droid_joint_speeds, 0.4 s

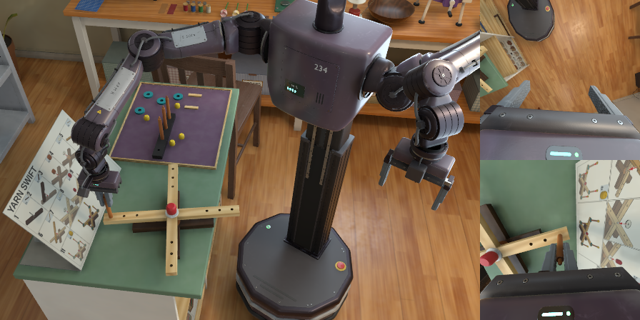R joints 88 45 -112 58 -69 11 -102, 572 -407 960, 0 0 -100, 46 -89 0, 12. L joints 16 140 3 125 -75 51 126, 331 360 1291, 0 0 -100, 0 100 0, 110. Torso joints 852. Base. Camera 1098 418 2084, -58 -38 -72, -56 83 1

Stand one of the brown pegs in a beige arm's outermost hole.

[0.00, 0.00, 0.00, 0.00, 0.00, 0.00, 0.00, 0.76, 0.00, 0.00, 0.00, 0.00, 0.00, 0.00, 0.00, 0.00, 0.000, 0.000, 0.000, 0.000]
